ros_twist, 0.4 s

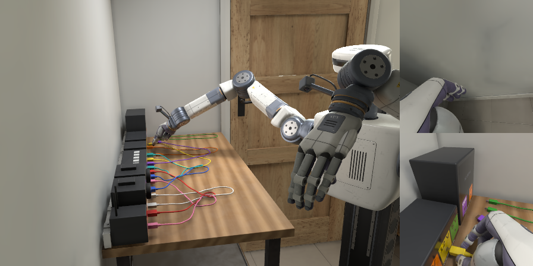R 296 -877 41, 50 -32 -80, -54 -84 0, 3, tips 15 33 124, 16 57 125, 7 45 63, -10 43 56, -22 42 51. L 601 170 278, 0 0 -100, -100 0 0, 96, tips 15 12 123, 21 -106 124, 4 -106 125, -13 -107 122, -28 -104 102. Base. Camera 1104 463 551, -61 -74 -29, -77 64 -2

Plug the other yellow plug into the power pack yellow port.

right_twist: {linear: {x: 0.004, y: -0.002, z: -0.002}, angular: {x: 0.00, y: 0.00, z: 0.00}}
right_gripper: {position: 0.000}
right_thumb: {thumb_x: 0.003, thumb_y: 0.021, thumb_z: -0.009}
right_index: {index_x: 0.005, index_y: -0.019, index_z: -0.010}
right_middle: {middle_x: 0.000, middle_y: 0.000, middle_z: 0.000}
right_ring: {ring_x: 0.000, ring_y: 0.000, ring_z: 0.000}
right_little: {little_x: 0.000, little_y: 0.000, little_z: 0.000}
left_twist: {linear: {x: 0.000, y: 0.000, z: 0.000}, angular: {x: 0.00, y: 0.00, z: 0.00}}
left_gripper: {position: 0.096}
left_thumb: {thumb_x: 0.000, thumb_y: 0.000, thumb_z: 0.000}
left_index: {index_x: 0.000, index_y: 0.000, index_z: 0.000}
left_middle: {middle_x: 0.000, middle_y: 0.000, middle_z: 0.000}
left_ring: {ring_x: 0.000, ring_y: 0.000, ring_z: 0.000}
left_little: {little_x: 0.000, little_y: 0.000, little_z: 0.000}
cmd_vel: {linear: {x: 0.000, y: 0.000}, angular: {z: 0.000}}
